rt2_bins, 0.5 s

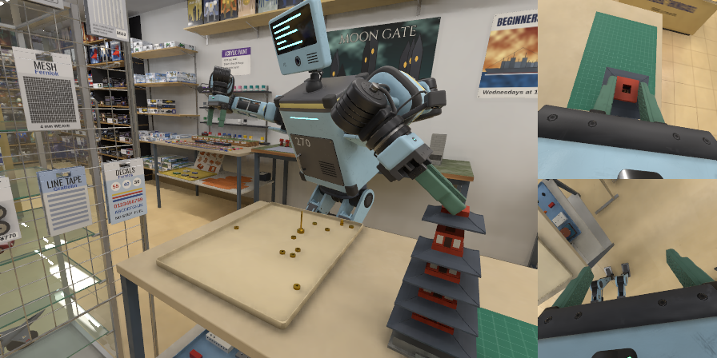R 438 -278 314, 17 0 -98, 0 -100 -1, 110. L 519 716 259, -25 73 -64, 95 32 0, 33. Base. Camera 976 865 386, -58 -78 -25, -81 59 3

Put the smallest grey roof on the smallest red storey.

0 128 128 128 128 128 128 0 128 128 125 128 128 128 255 128 128 128
